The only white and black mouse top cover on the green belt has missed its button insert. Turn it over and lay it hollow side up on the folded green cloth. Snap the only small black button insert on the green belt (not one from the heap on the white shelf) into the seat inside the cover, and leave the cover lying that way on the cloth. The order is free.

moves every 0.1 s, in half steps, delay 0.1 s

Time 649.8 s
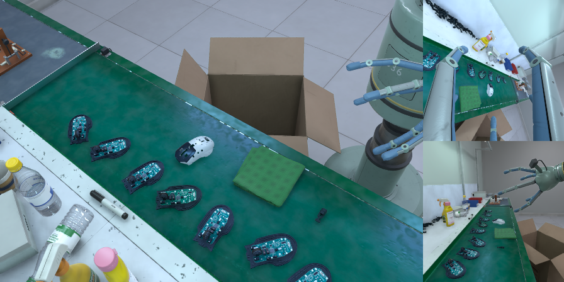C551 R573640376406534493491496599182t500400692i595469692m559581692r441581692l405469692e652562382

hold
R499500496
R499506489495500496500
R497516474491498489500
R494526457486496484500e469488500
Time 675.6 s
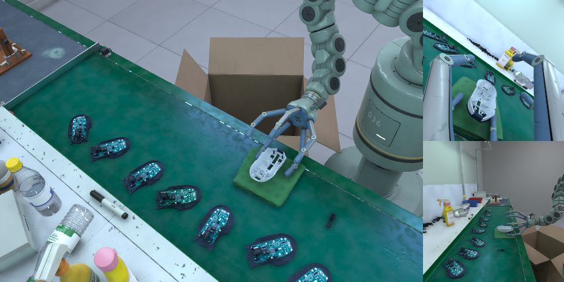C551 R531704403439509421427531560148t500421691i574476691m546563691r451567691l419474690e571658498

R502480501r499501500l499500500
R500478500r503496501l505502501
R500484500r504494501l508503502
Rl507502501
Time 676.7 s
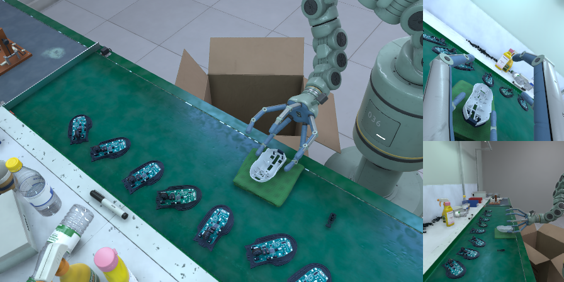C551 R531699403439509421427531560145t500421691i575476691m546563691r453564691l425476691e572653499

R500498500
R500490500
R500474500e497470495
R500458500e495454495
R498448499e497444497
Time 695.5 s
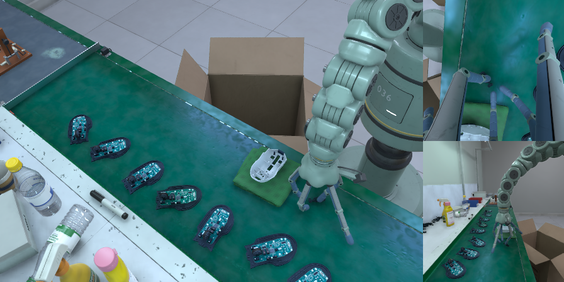C551 R555720373500600500402500482030t500479691i636456668m512517692r488517691l362455665e573600399

R497500510
R495498509
R498496508
R498490506
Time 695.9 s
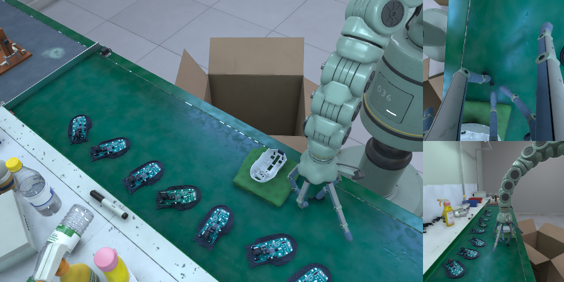C551 R554720375500600500402500482030t500479691i636456668m512517692r488517691l362455665e573600401

R499482504
R510476509
R531476521
R548484528
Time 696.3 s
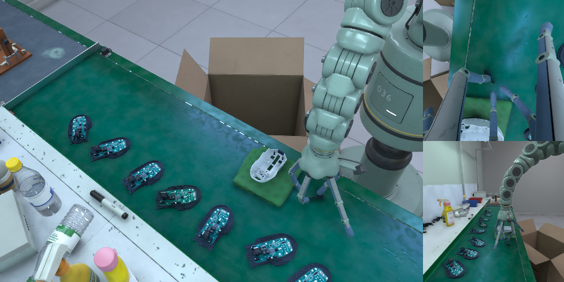C551 R556716377500600500402500482030t500479691i636456668m512517692r488517691l362455665e572597404

R548492530
R535498522
R518502511
hold
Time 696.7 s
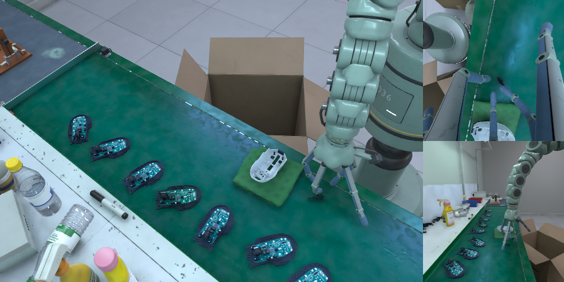C551 R564715382499600500402499482030t500479691i636456668m512517692r488517691l361455665e573591408

hold
hold
R481504495500502500500
R460510487500504500500
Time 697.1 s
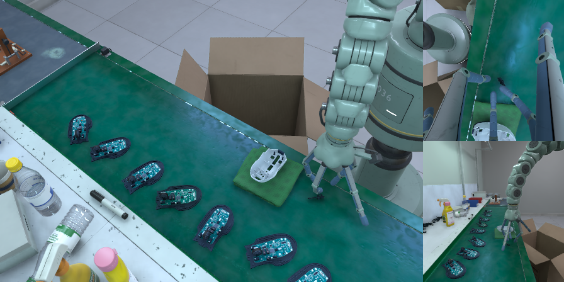C551 R564715382500600500402500482030t500479691i636456668m512517692r488517691l361455665e573591409

R449518483
R455520483
R473518486
R489514488
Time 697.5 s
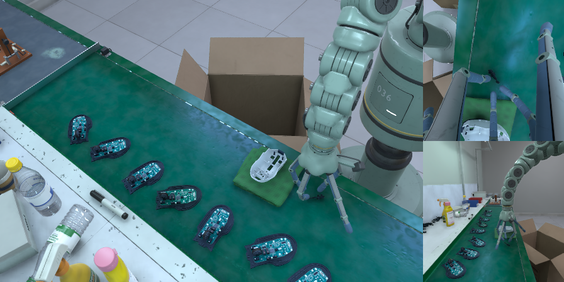C551 R554718379501600500401501484030t500479691i636456668m512517692r488517691l361455665e571597406

R501508490
R501504490
R500502492
R500502492
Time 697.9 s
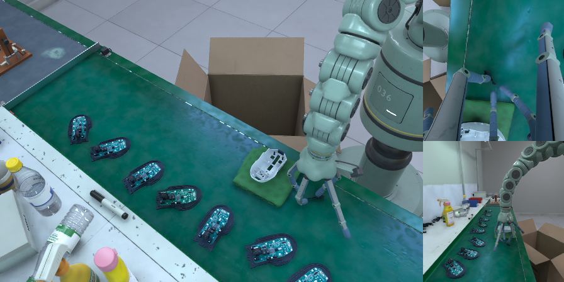C551 R554720377500600500401500484030t500479691i636456668m512517692r488517691l361455665e572599403

R500500492
R500500492
R501496496
R501490498
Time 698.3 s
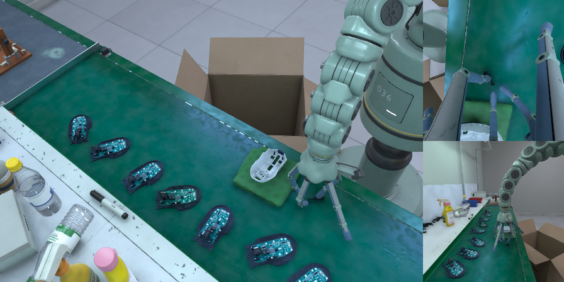C551 R555720376500600500401500484030t500479691i636456668m512517692r488517691l361455665e572599401

R499482502
R503478505
R520480516
R540484526
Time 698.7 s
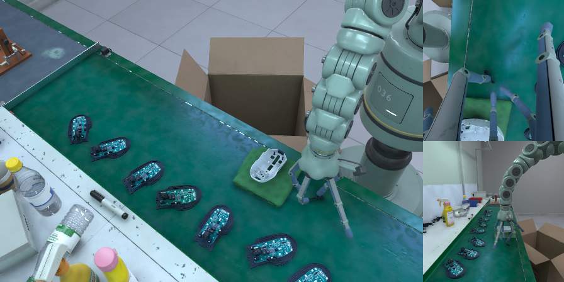C551 R555716376500600500401500484030t500479691i636456668m512517692r488517691l361455665e572596403

R547492532
R544498529
R527500516
R509500507e498502514
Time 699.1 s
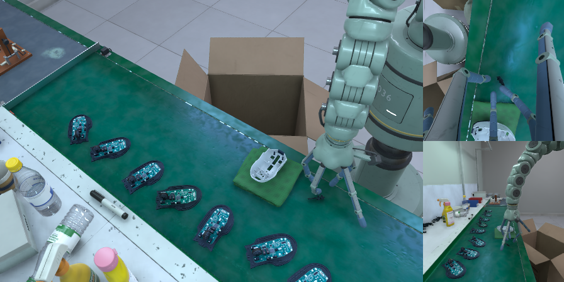C551 R564715382499600500401499483030t500479691i636456668m512517692r488517691l361455665e573591408

Re497508512
hold
hold
hold
